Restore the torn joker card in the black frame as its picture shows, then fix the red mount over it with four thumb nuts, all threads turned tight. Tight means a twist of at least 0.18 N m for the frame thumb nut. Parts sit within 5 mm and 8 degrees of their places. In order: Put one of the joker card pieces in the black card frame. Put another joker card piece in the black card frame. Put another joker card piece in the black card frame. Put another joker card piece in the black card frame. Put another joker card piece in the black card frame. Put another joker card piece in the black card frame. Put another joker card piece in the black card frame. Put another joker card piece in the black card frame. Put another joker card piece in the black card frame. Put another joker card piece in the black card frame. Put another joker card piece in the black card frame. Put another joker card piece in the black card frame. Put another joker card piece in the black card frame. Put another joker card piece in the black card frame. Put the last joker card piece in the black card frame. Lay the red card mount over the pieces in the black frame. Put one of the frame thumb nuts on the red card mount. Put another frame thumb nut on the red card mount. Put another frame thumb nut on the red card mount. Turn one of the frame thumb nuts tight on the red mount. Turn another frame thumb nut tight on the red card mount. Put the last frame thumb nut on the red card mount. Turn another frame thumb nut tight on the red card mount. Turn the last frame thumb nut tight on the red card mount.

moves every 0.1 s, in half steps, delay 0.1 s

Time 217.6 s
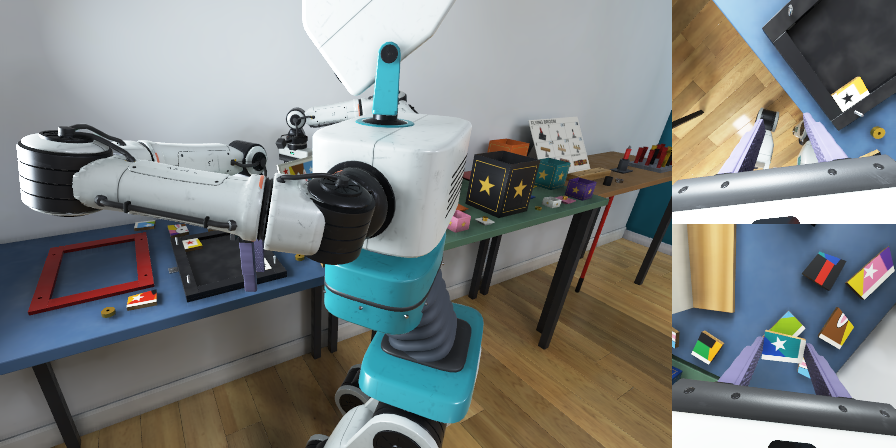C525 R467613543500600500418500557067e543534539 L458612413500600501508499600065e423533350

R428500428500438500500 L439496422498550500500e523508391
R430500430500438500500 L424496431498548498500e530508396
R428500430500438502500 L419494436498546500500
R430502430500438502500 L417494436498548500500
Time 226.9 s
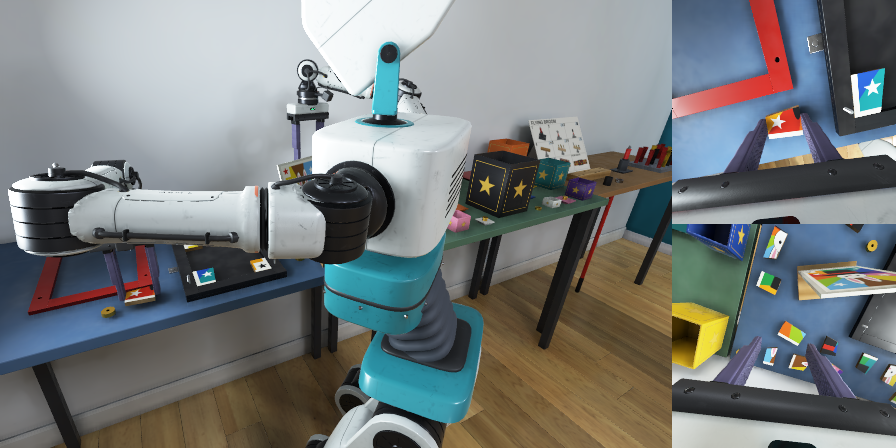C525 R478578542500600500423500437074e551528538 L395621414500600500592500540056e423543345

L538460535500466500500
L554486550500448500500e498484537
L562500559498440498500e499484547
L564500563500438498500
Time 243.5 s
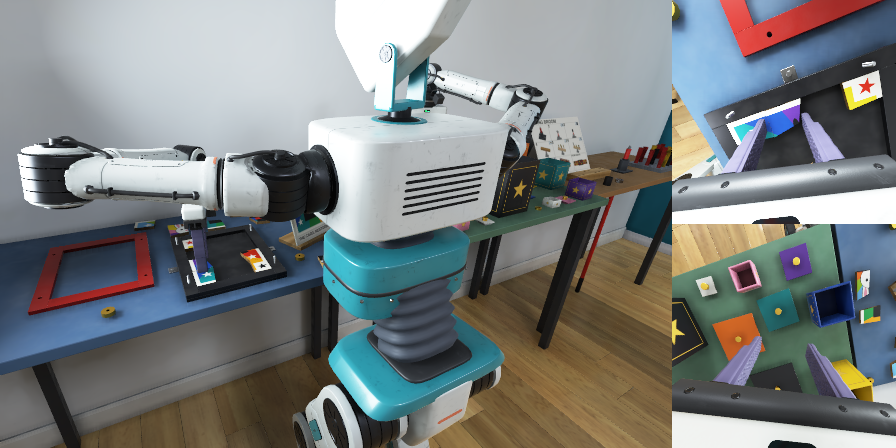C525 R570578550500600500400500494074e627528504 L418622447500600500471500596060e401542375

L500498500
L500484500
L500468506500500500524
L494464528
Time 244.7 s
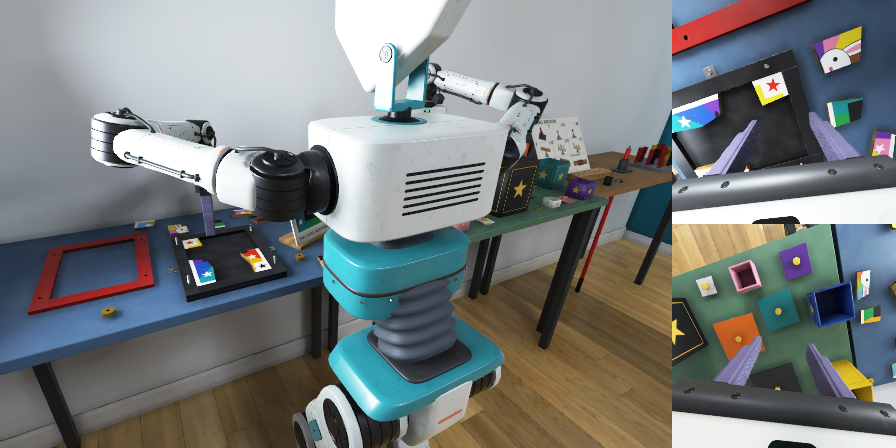C525 R570578550500600500400500494074e627528504 L412614487501600499467501595084e405537410

L480502613
L481506600503498503500
L486514579503498503500
L490524547
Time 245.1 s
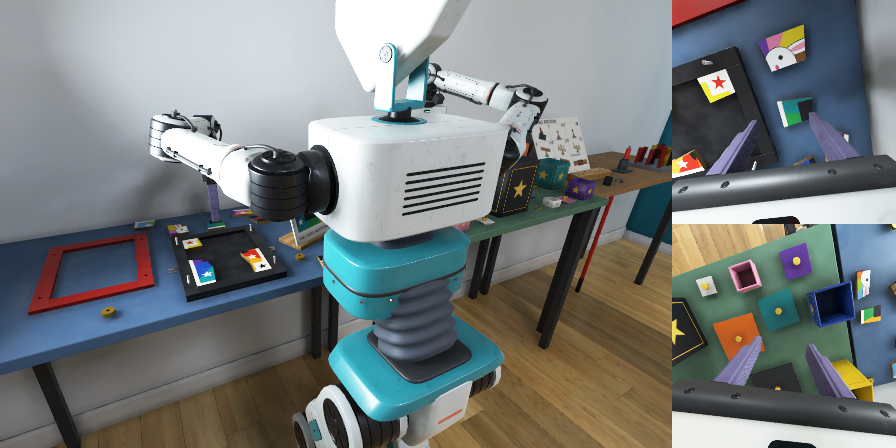C525 R570578550500600500400500494074e627528504 L408615509501600499466501594084e418540434

L494532520
L496522504
hold
L497500500
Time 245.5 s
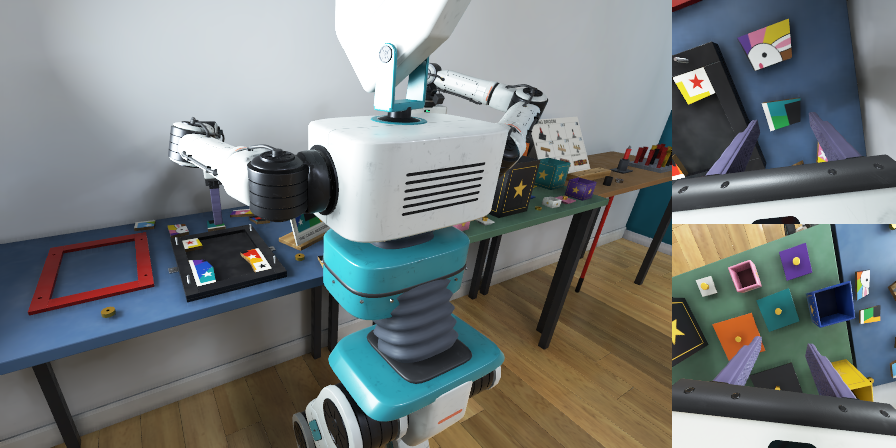C525 R570578550500600500400500494074e627528504 L407620514500600500465500594084e424545441

hold
L500502500500500500489
L501512499
L501522499
L499526499
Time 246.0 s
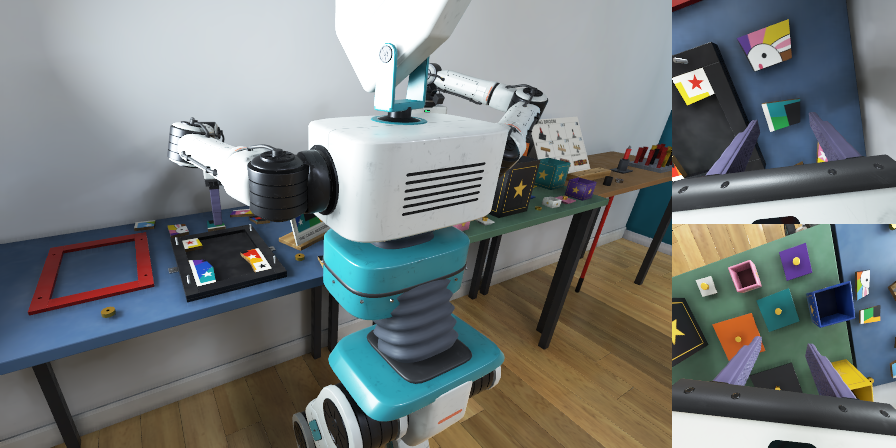C525 R570578550500600500400500494074e627528504 L407621514500600500465500594084e423545441

L500524500
L500514500
hold
hold
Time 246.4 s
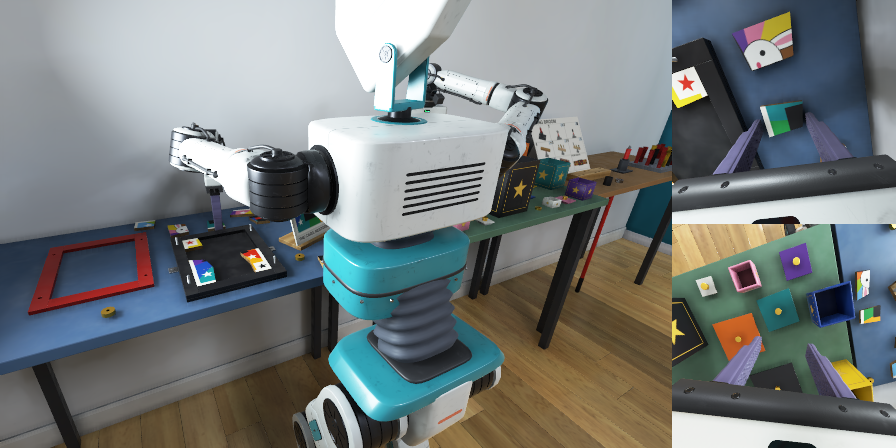C525 R570578550500600500400500494074e627528504 L407625513500600500465500594073e424548441

L500500500500500500484
hold
hold
hold
hold
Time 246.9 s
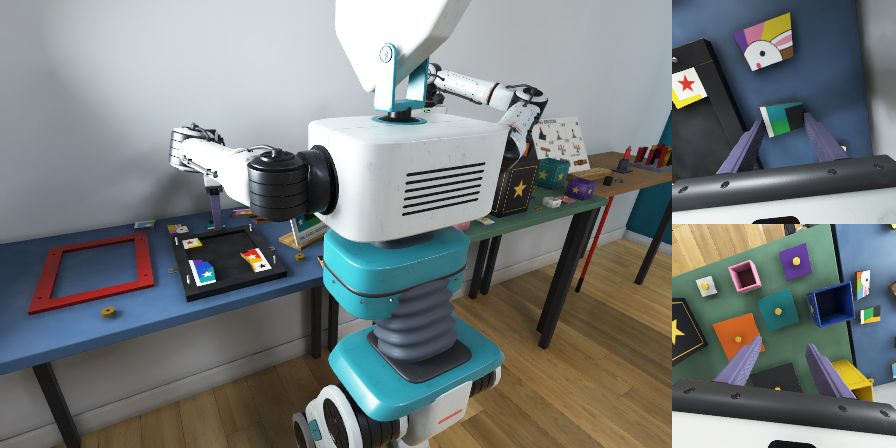C525 R570578550500600500400500494074e627528504 L407625513500600500465500594063e424548441

hold
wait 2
L500482500
L501460499
L506442489
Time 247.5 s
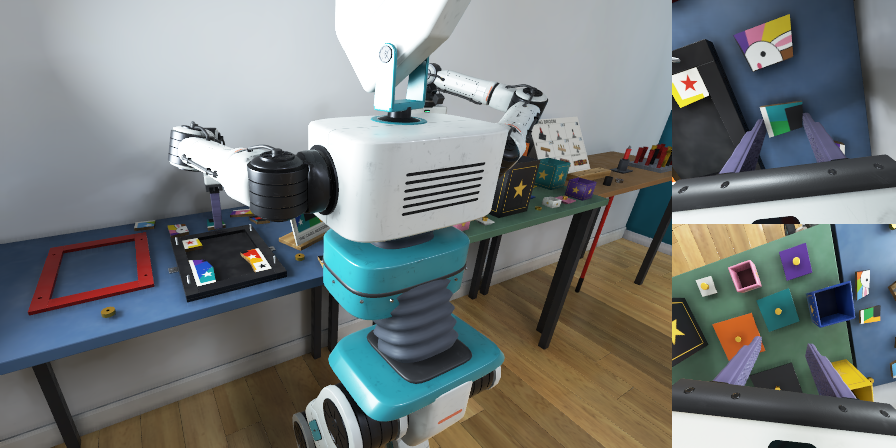C525 R570578550500600500400500494074e627528504 L407623513500600500465500594062e424547441

L511442472
L520460446500498500500
L530486422
L537498404
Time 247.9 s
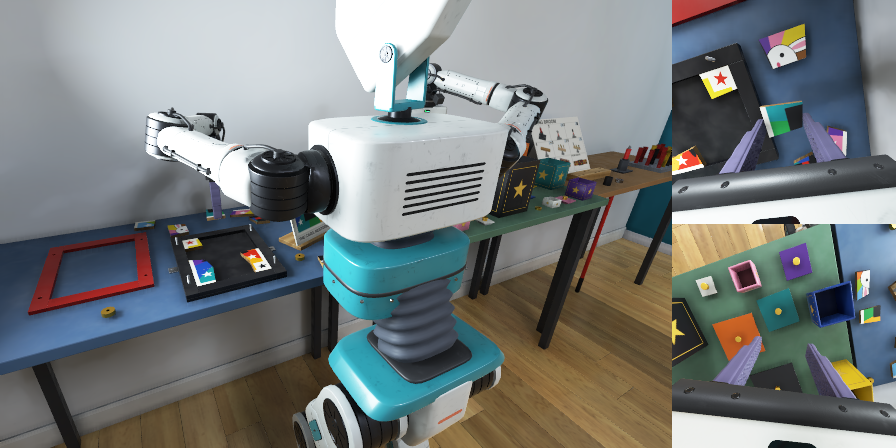C525 R570578550500600500400500494074e627528504 L411613505499600501464499593062e417539432

L544500391497498497500e452480404
L546500384497498497500e461484404
L547502383497498497500e468492402
L547502383497498497500
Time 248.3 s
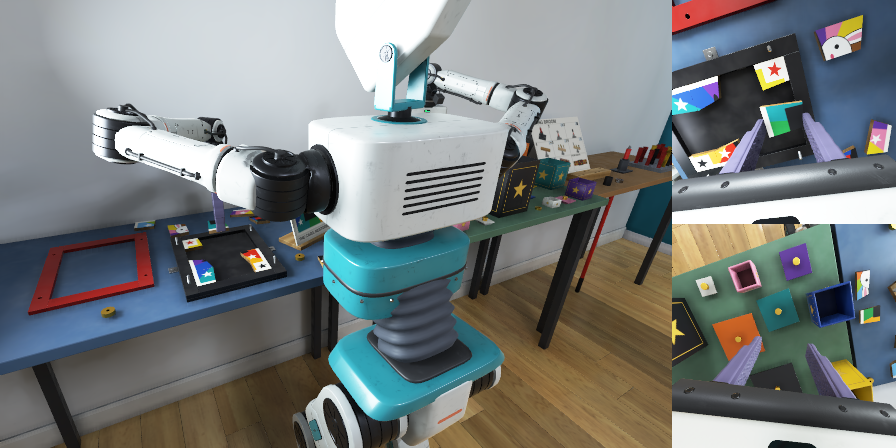C525 R570578550500600500400500494074e627528504 L420612482499600501463498593062e406535411

L546500384
L546500384497498497500
L546502384
L543508396497498500500
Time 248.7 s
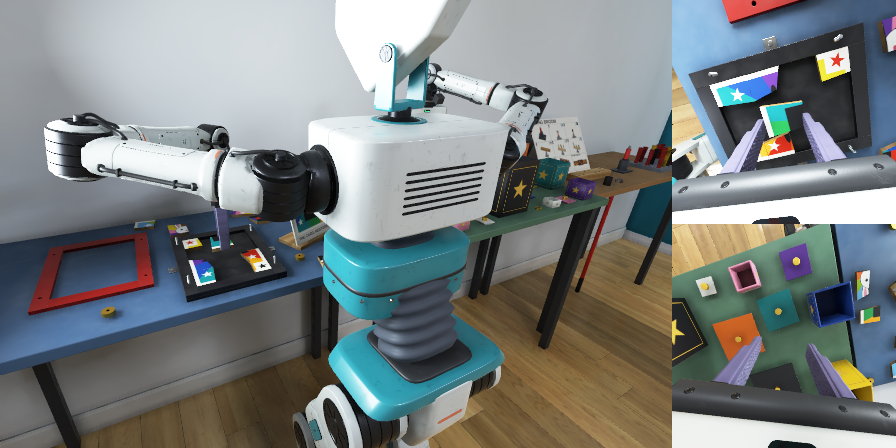C525 R570578550500600500400500494074e627528504 L430613456500600501462499593062e401536389

L534516412497498500500
L523528444
L510538473
L503530492
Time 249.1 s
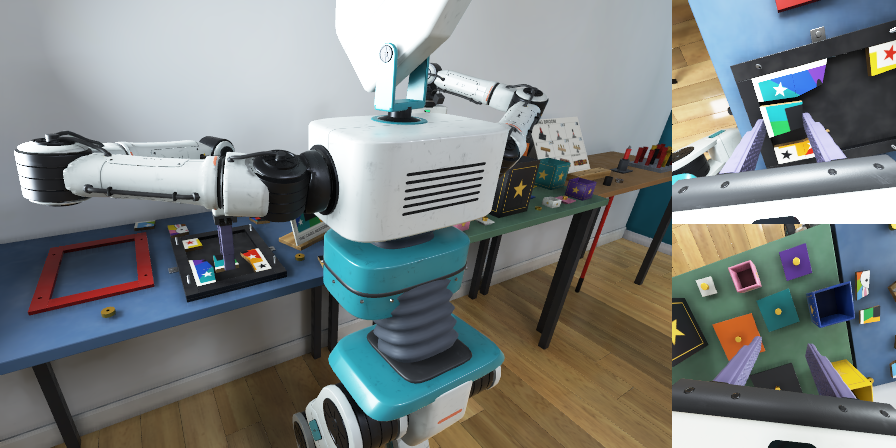C525 R570578550500600500400500494074e627528504 L436617440500600501461499592062e401541374

L501514499e500496503
hold
hold
hold
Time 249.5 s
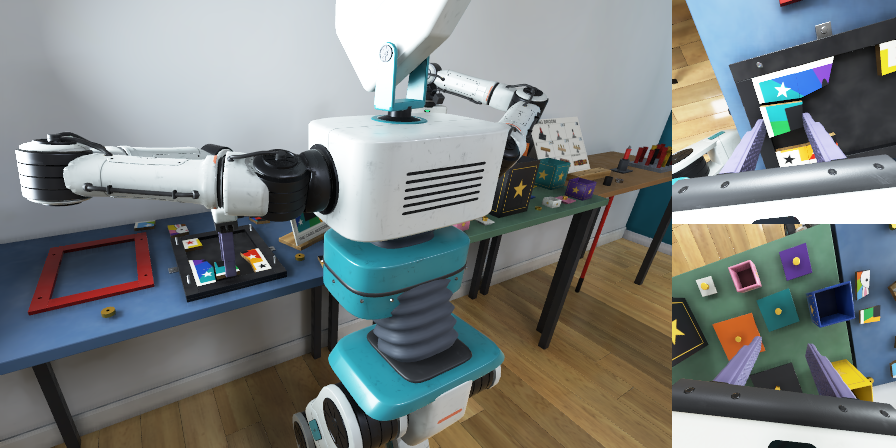C525 R570578550500600500400500494074e627528504 L437620440500600500461500592062e401541375

L497502500
L497506500
L497508500
L497508497
L499508496
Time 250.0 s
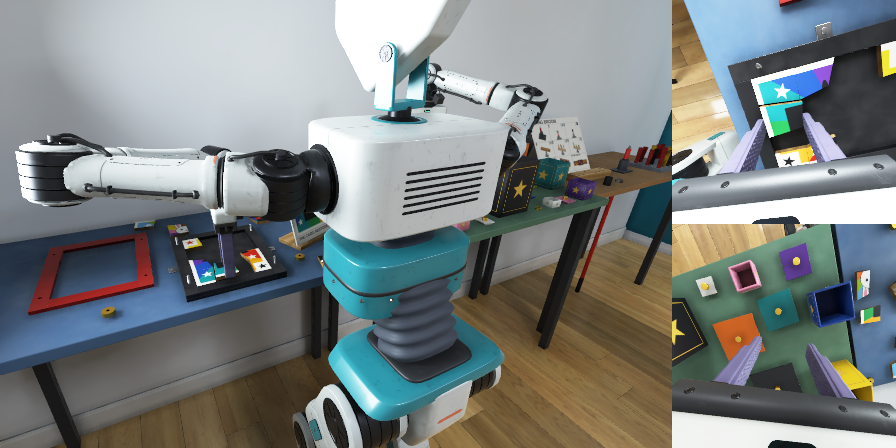C525 R570578550500600500400500494074e627528504 L436621440500600500461500592062e401541375

L499508496
L497504497
hold
hold
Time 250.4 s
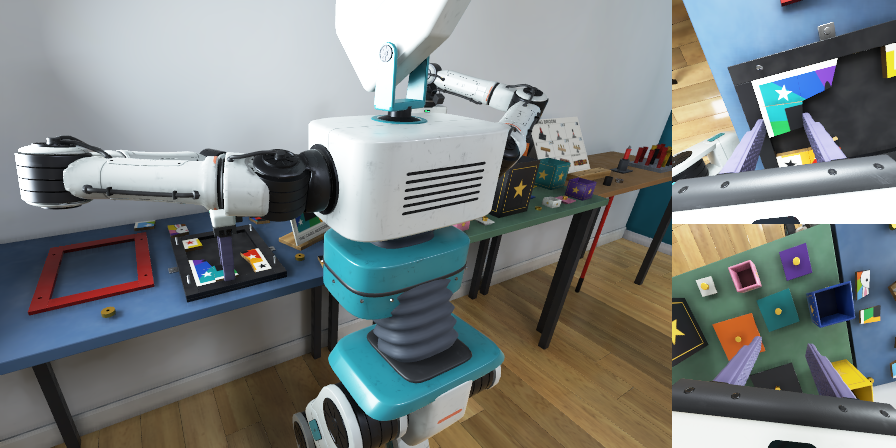C525 R570578550500600500400500494074e627528504 L436622439500600500461500592062e401542374

L499502499500500500510
L499502499500500500508
hold
hold
hold
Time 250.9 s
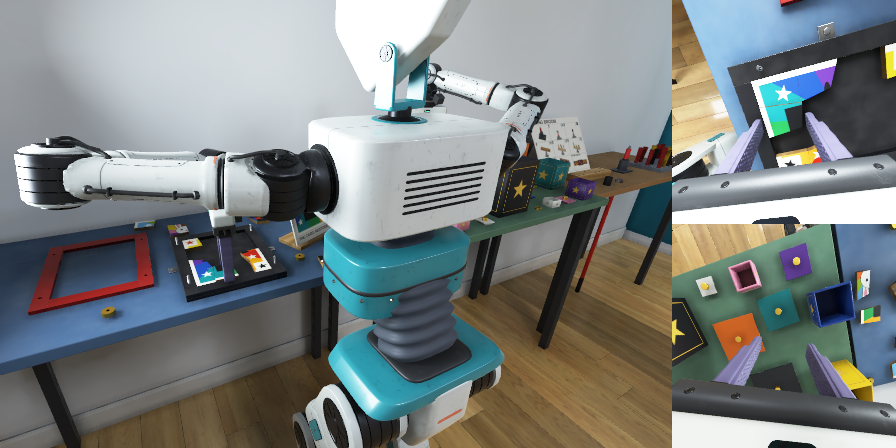C525 R570578550500600500400500494074e627528504 L436622439500600500461500592070e401542373

hold
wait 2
L500482500
L500466506500502500497
L501462530500512500500
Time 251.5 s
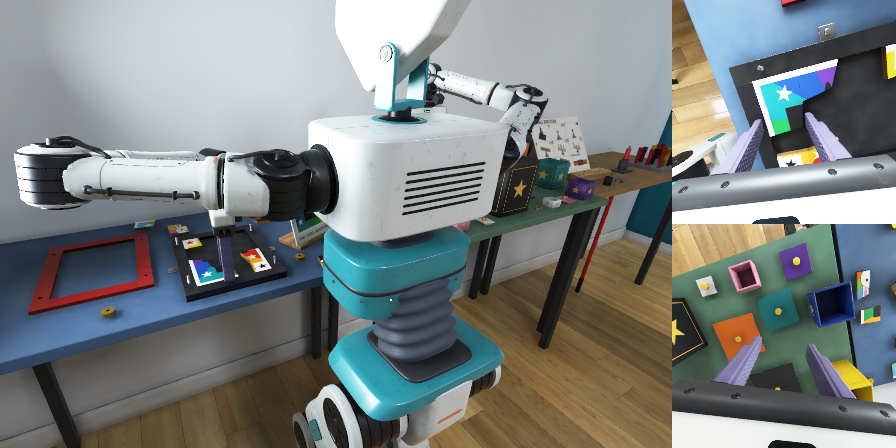C525 R570578550500600500400500494074e627528504 L436621439500600500461500592070e401542373

L503470557500524500500
L504482581500536500500
L504494598501544501500e505476602
L504500606501546501500e510480600
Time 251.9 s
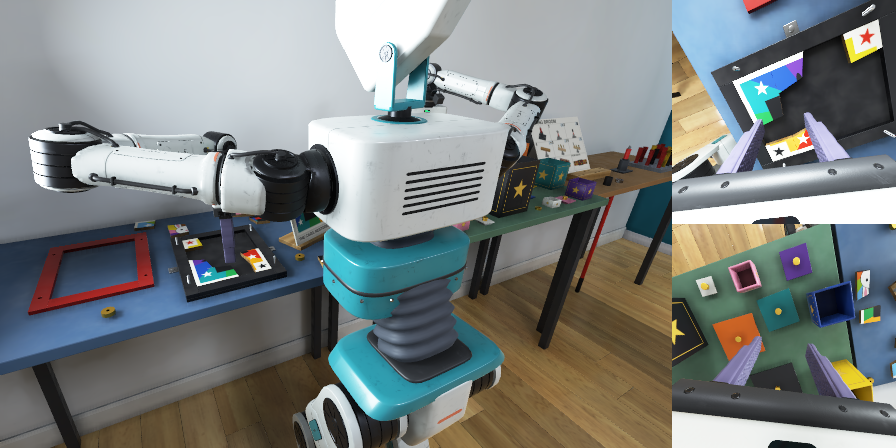C525 R570578550500600500400500494074e627528504 L436614450500600500477501597067e401538385

L505500608503546500500e518490600
L504500606501548499500e522494593
L504500606503548500500
L504500606503548500500
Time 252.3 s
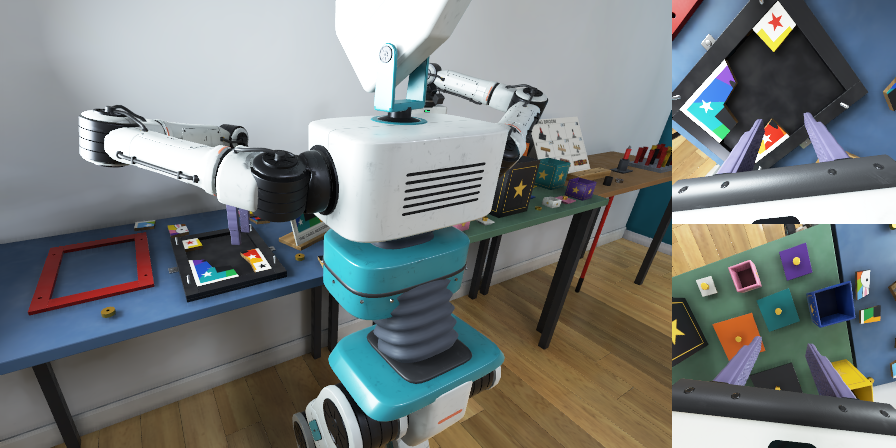C525 R570578550500600500400500494074e627528504 L437614473500600499513501599067e405535407

L504500606503546500500
L502500607503546500500
L502502607501548501500
L502502607501548501500
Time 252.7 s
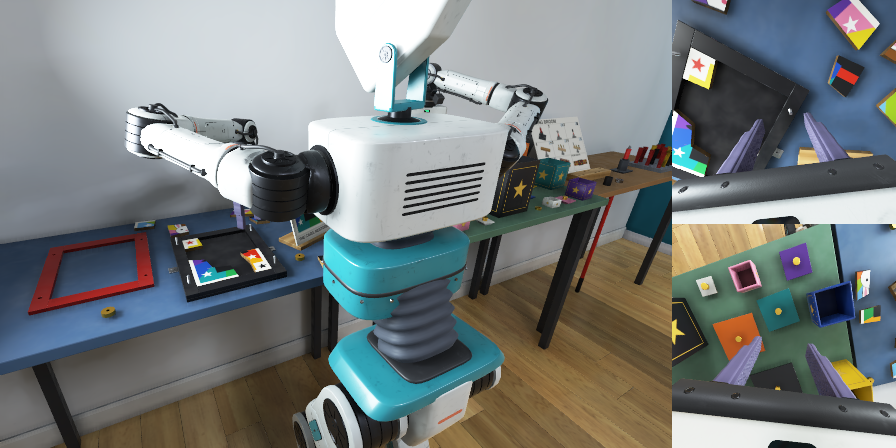C525 R570578550500600500400500494074e627528504 L438614497501600499547500588067e413536427

L502502605504546501500
L501504595504540501500
L500510576501534501500
L500522545501520501500
